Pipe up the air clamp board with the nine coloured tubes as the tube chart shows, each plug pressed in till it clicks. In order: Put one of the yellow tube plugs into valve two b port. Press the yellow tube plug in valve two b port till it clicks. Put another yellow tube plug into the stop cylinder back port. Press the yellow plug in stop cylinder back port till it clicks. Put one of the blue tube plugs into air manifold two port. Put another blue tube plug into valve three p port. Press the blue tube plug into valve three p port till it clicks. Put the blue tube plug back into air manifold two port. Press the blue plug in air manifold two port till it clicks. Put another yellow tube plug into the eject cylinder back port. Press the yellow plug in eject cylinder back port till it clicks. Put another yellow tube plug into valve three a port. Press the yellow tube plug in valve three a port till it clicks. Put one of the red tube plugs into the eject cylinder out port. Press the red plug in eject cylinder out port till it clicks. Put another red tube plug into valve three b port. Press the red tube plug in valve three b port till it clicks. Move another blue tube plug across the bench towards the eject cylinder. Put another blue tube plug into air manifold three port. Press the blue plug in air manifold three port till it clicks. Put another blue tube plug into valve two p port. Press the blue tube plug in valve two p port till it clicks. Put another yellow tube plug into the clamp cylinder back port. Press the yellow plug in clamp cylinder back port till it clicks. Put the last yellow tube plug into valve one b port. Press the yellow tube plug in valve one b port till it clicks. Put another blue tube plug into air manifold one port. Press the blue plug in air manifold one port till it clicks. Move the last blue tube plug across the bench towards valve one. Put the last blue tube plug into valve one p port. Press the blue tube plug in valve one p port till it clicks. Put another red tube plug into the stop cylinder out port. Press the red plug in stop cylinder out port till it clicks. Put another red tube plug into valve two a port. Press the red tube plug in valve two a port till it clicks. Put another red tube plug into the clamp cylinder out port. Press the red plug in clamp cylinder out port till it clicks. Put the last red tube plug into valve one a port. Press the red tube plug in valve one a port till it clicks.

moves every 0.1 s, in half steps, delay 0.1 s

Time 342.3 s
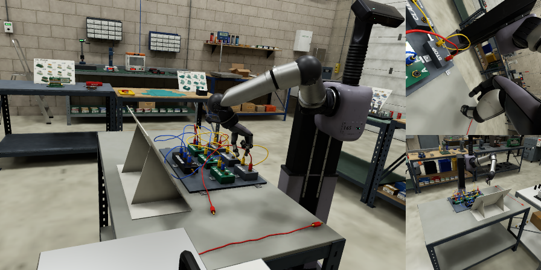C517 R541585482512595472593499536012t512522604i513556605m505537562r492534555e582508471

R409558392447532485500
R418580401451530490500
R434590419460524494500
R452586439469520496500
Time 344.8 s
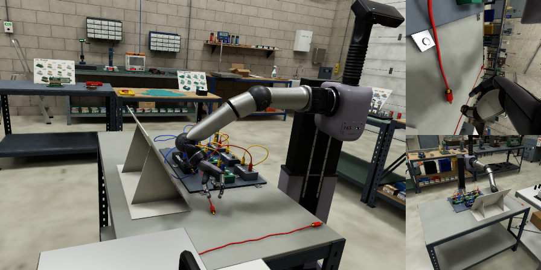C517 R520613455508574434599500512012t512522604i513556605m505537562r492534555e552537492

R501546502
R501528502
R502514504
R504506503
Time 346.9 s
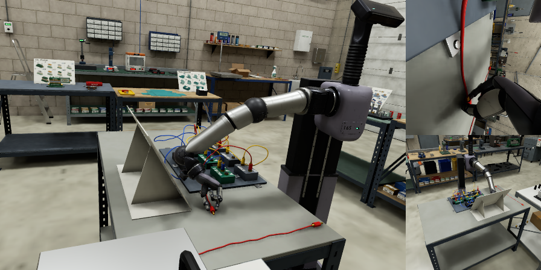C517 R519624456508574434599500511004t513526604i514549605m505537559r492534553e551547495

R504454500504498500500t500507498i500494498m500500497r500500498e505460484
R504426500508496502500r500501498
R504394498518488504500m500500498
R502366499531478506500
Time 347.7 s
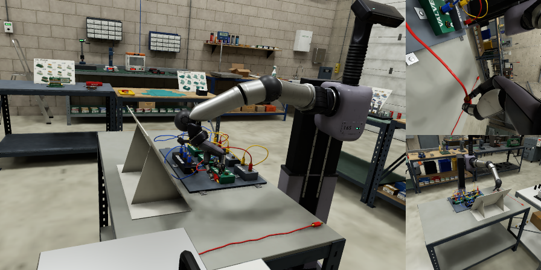C517 R520593460512591459595500530004t512527604i513549605m505538554r492536549e558526485

R507450621562454528500t502513496i502487495m500500499r500501499e569470438
R508474630563454532500i502486495
R510490633560454536500t502514496
R512496634557454540500
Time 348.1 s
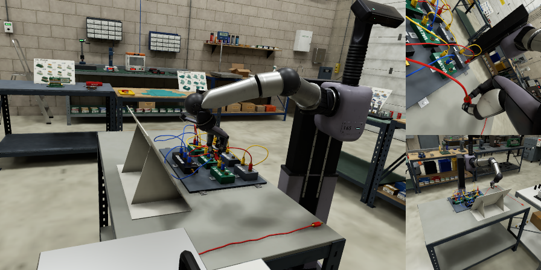C517 R520585480501600495584501554004t513527604i513548606m505538553r492537547e569518476

R514500637555452543500
R513502640552452547500
R513502645549452549500
R514504649545454551500
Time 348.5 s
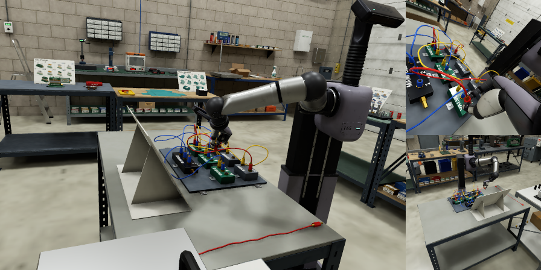C517 R521585504473594521567502574003t513527604i513548606m505538553r492537547e585519465

R512512650540458549500
R513524647534462547500
R512538629528468540500
R511554601521476532500
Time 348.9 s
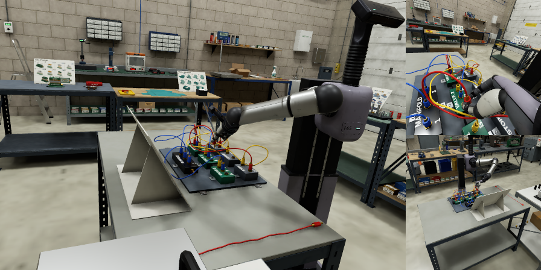C517 R521587528443576530547501588003t513527604i513549606m505538553r492537547e596527459

R507560569513484520500
R506556537
R505542518
R503526505t501509497i502491496
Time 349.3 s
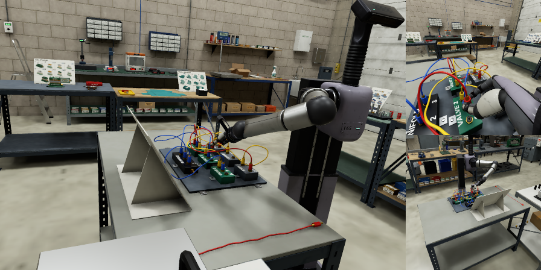C517 R521596539432567529539500592003t513527604i513549606m505538553r492537547e593536459

Rt501506498i501494498
R503504501r500499500
R503502501m500500501r500499501
hold
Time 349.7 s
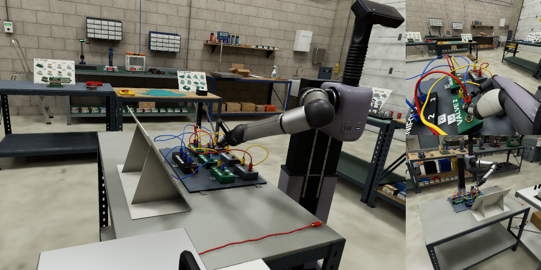C517 R522599540432567529539500592004t513527604i513549606m505538553r492536547e593539459

hold
hold
R502506499504500507500
R504516498507500512500
R504524498508500514500
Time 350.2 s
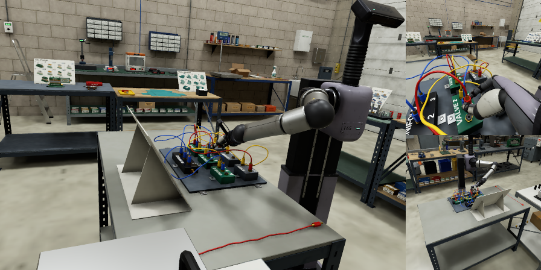C517 R522599540431566529539500592004t513527604i513549606m505538554r492536548e593540459

R504530500506500511500
R504528503
R504524503
R503518501
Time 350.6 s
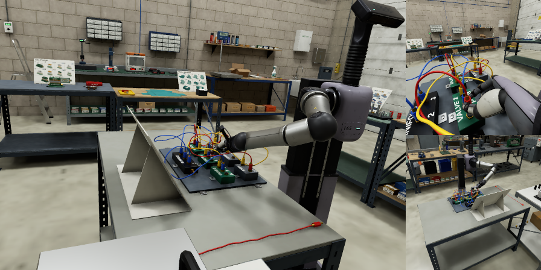C517 R522604540427560532539499592004t513527604i513549606m505538554r492536548e597549459

R502514499
R503510501498500496500
R501504502494500489500
R498500501489500474500
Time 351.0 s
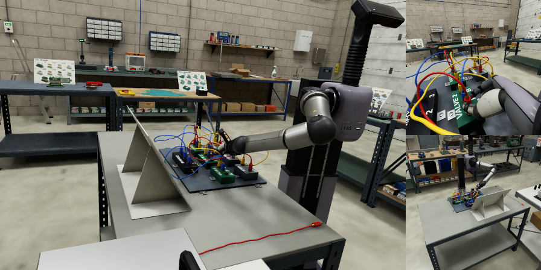C517 R522606540427561532539499592004t513527604i513549606m505538554r492536548e597551459

R495496503483500459500t500508498i501491497
R495496503479500448500t500509497i502490496m500500499r500500499
R496496505477500444500t500511497i502488496
R496496505475500445500t500512496i502487495
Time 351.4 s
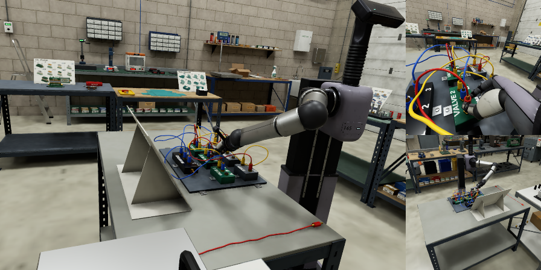C517 R521606540440576526539499592004t514527604i513549606m505538554r492536548e587538461

R496498505475500445500t501514496i502486495
R496498505476500442500
R493498504478500446500
R497498504484500461500
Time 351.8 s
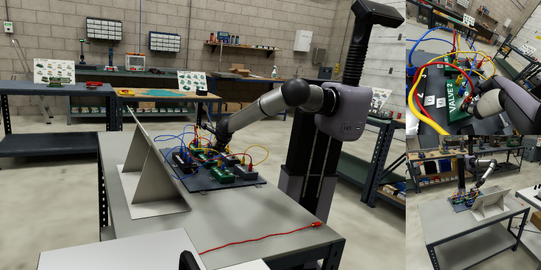C517 R521606540468593515539499592003t514527604i514549605m505538553r492536547e574524470

hold
hold
hold
hold
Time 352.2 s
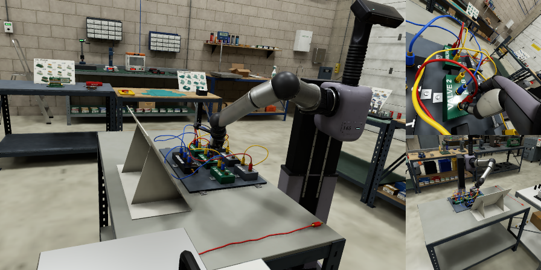C517 R521606540484598508539499592003t514527604i514549606m505538553r492536547e569521475

hold
hold
hold
hold
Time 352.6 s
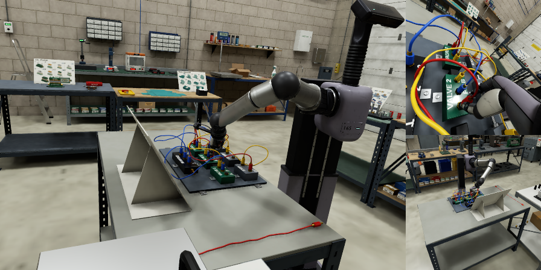C517 R521606540484598508539499592003t514527604i514549606m505538553r492536547e569521475

R502502499t500516494i502484493
R502504499t501523490i504478489
R502508499t502524489i505477488
R504512498t502525489i505476488
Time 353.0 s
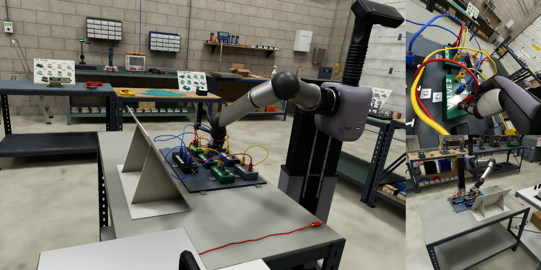C517 R521606540484598508539499592003t513528604i513548605m505538553r492536547e569522475

R504516498
R504518498
hold
R502508499
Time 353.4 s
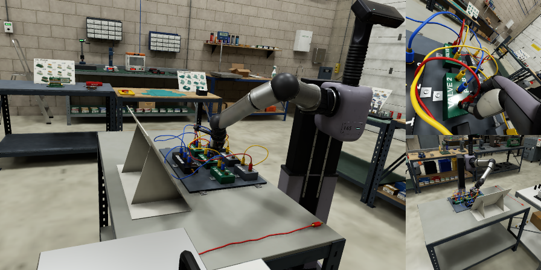C517 R521608540484598508539499592002t513528604i513548605m505538553r492536547e568523475

hold
hold
hold
hold
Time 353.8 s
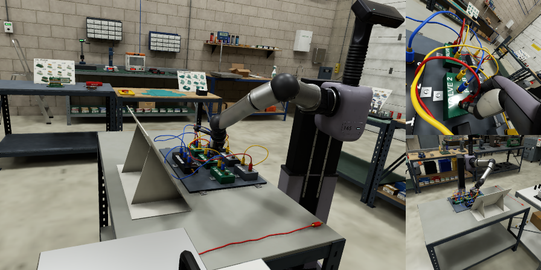C517 R521608540484598508539499592002t513528604i513548605m505538553r492536547e568523475

hold
R502502499t501514495i503486495
R503498501t500501500i500499500
R501498502t500499500i499501500
R501496502t500497500i499502500
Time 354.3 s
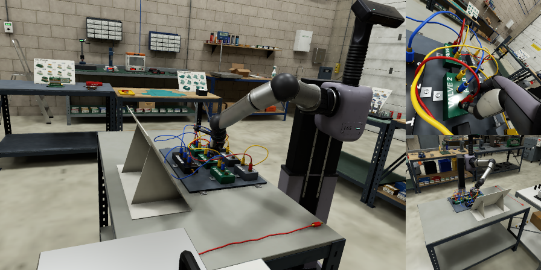C517 R521608540484598508539499592003t514528604i515549606m505538553r492536547e568523475

R500490500t500497499i499503499e498488505
R502484499t500495500i500507500m500500502r500499502e500484504
R501478497498500501500i499506500m500498503r500499504e504484503
R501476497t499498500m500497505r500499504
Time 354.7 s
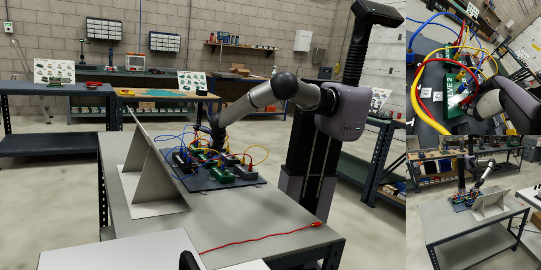C517 R521607540484598508539499592009t513524604i513552605m505538553r492535548e568521476

R501480497m500500504r500499505
R501486497m500500503r500499504
Rt500500501m500500502r500500504
Rm500500502r500500502
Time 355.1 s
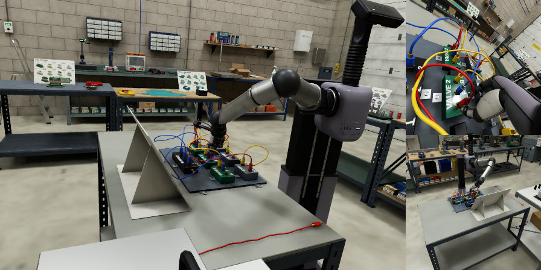C517 R521604539484598507539500592012t513522604i513557606m505536558r492534553e569519475

Rm500500502
Rm500500502
Rm500500502
hold
R503498501t500506500i501494500m500501502
Rm500501501
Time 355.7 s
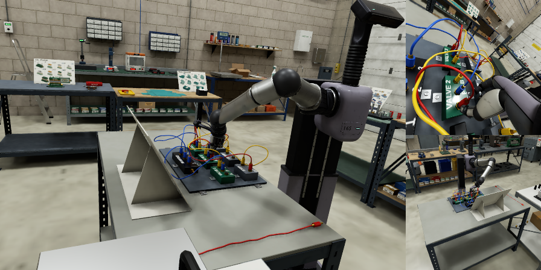C517 R521604539484598507539500592012t513522605i513557606m505536561r492534555e569519475

R502496504499500498500t500506500i501494500
Rt500504500i500496500
Rt500507498i500493498
R502498499499500498500t500503500i500497500
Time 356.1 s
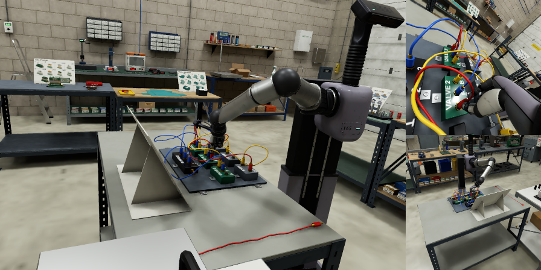C517 R521603540485599507539500592003t513528605i513550606m505537562r492534555e569519476

R502502499t500509497i501492497m500500499
R502508499t501514494i502486494m500500497r500500498
R503518501t502519492i504482492
R503530501t502515494i503485494m500500497r500500497
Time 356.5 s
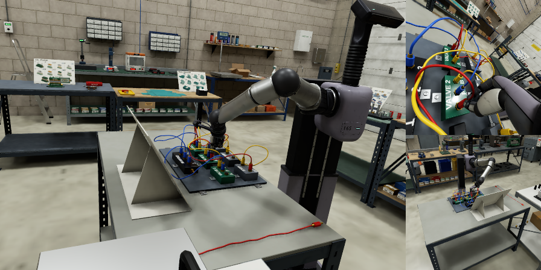C517 R521604540485599507539499592000t513532604i514546604m505537561r492534554e569519476

R504538498t502518492i504482492m500500497
R501540497t502519492i504481491r500500498
R499540498m500500497r500500498
Rr500500498
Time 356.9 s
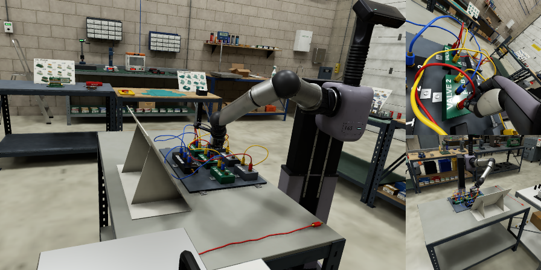C517 R521606540484598508538499592000t513532603i514546604m506537557r492534552e568521476

R501526497
R501510497t502520492m500500498r500500498
R502502499
R502500499
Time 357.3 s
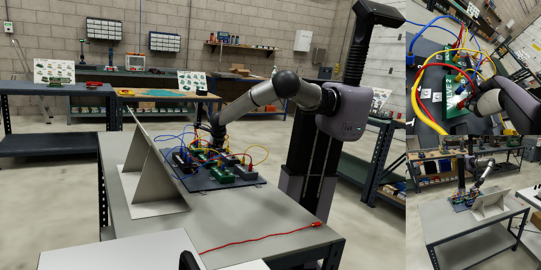C517 R521605540485599507538499592000t513532603i514546605m506537555r492534549e568521476

Rt502519492m500501498r500501498
Rt501517493i503483492
Rt501515494i503484493
Rt501514495i502486494r499501499
Rt501513495
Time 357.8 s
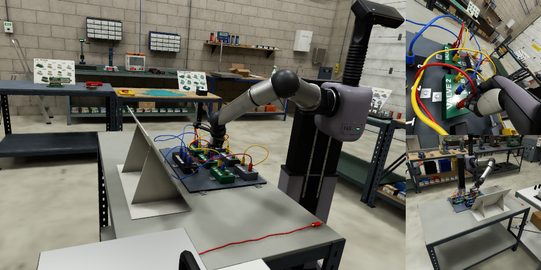C517 R521605540485599507539499592000t513532604i514546605m506538553r492535547e568520476

R501500502t501508497i501492497m500500502r500500502
Rt500498500i500502500m500499503r500499504
R503498501499500498500t500491501i499509501m500499508r500499506
R504496500t500490501i499510501r500500506
R515480494t500491501i499509501r500500505
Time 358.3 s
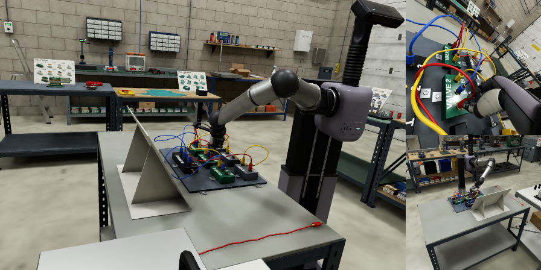C517 R521605540486599506539500592003t513528604i513551605m506537558r491534551e568520476

R530458489t500496500i500504500m500500503r500499503
R542424480498496496500i500501500
R549400472495492491500
R560402443493486483500
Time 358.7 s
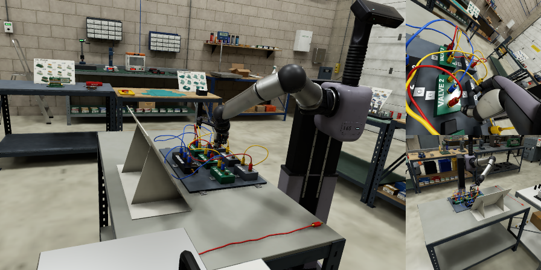C517 R526597538487599506538500593012t513522604i513557606m506537562r491534555e573515474

R576422412492480477500
R588454385491476471500e611448475
R596476374492472468500e608458481
R600492368492470464500
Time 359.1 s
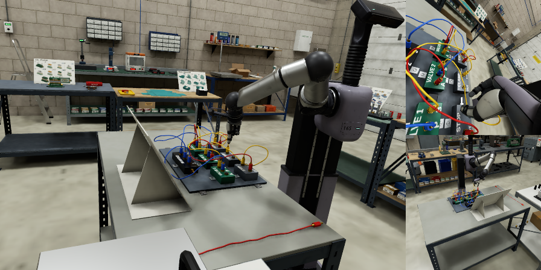C517 R538585523500600500526500596012t513522604i513557606m506537562r491534555e589505470

R600498368495468460500
R600500365495466457500
R599502363496464454500
R601502362498464454500
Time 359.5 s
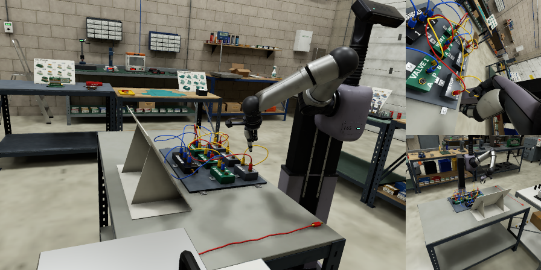C517 R556584500522597499507499600012t513522604i513557606m506537562r491534555e606500468

R601502362501464454500
R601504362502466456500
R601506362504466457500
R601516362507468458500
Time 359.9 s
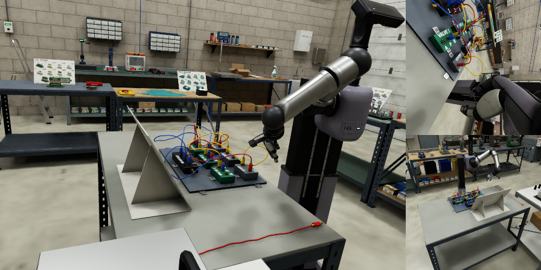C517 R573584477546589507486499599012t513522604i513557606m506537562r491534555e615500467

R600530365508468460500
R597556371507472462500
R589578382507474467500
R572592405507480474500
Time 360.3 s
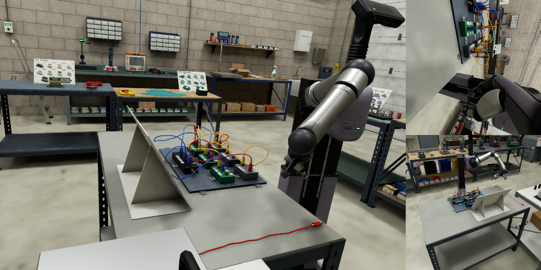C517 R590590455562576522468499595012t513522604i513557606m506537562r491534555e617508463

R554590431506486481500
R537576455502492487500
R524556473
R515536485
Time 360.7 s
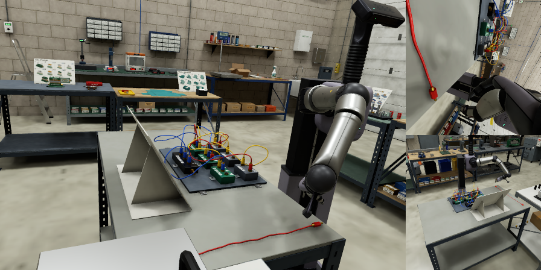C517 R599604444567568530459499591012t513522604i513557606m506537562r491534555e614524457

R508520494499500498500
hold
hold
hold
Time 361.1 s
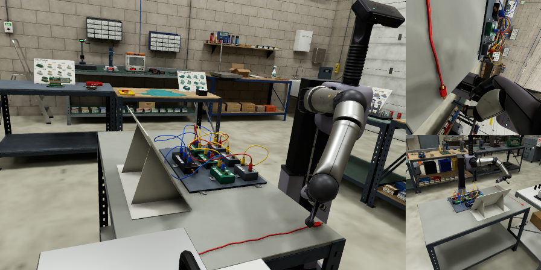C517 R600607442568567530459500591012t513522604i513557606m506537562r491534555e613529456

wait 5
R502520504
R505542504
R505564504
R504572503
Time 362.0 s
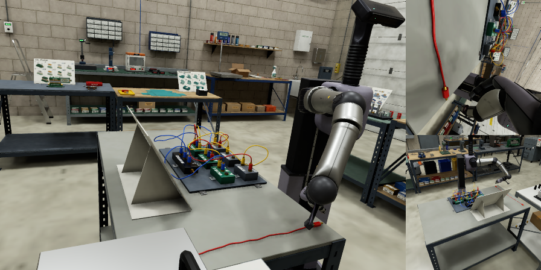C517 R600610443568567530459500591012t513522604i513557606m506537562r491534555e612532456

R502562504
R502548504
R501530502
R501518502
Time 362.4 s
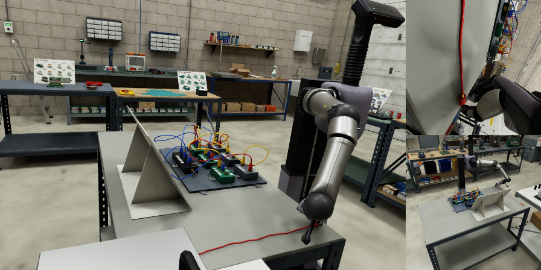C517 R600621443568567530459500591012t513522604i513557606m506537562r491534555e610541456

hold
hold
hold
Rt500504500i500495500
Rt500505500i500494500
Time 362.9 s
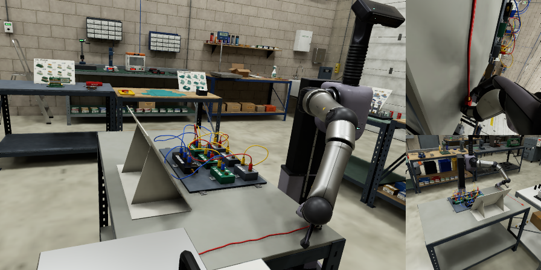C517 R600624443568567530459500591012t513522604i513557606m506537562r491534555e610543456

Ri500494500
Rt500504500i501493500
Rt500504500i501493500
Rt500502499i501496498
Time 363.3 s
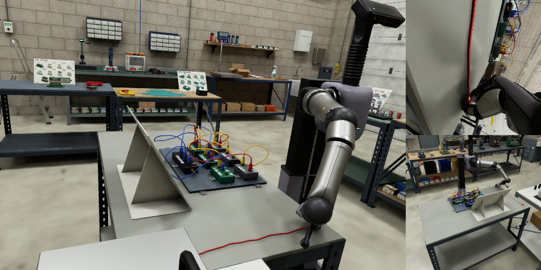C517 R600624443568567530459500591005t513526605i513551606m506537562r491534555e610543456

Rt500506498i501492497m500500499r500500499
Rt501509497i502492496m500500497r500500497
Rt501506498i501496498
R503486501t501506498i501495498m500500497
